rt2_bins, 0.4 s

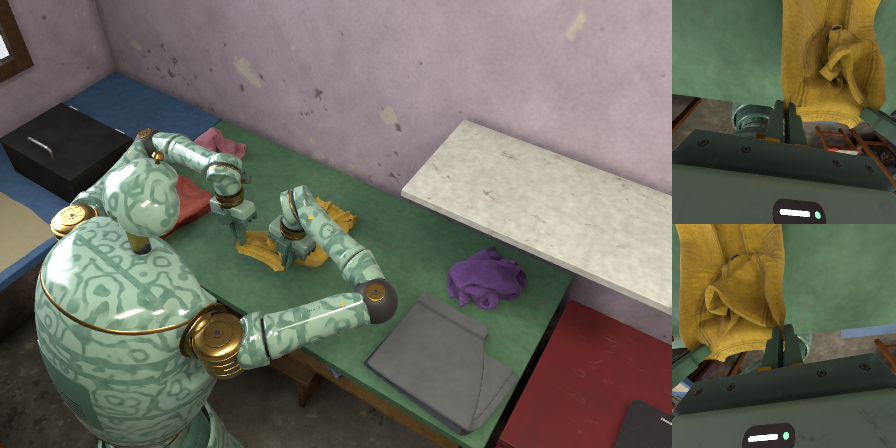R 429 -111 140, -9 15 -98, 8 -98 -16, 4. L 405 32 145, -6 -16 -99, 12 -98 15, 4. Base. Camera -245 -833 1296, 53 45 -72, 64 -77 0

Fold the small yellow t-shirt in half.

0 131 129 158 129 137 128 242 132 128 161 124 135 128 242 128 128 128
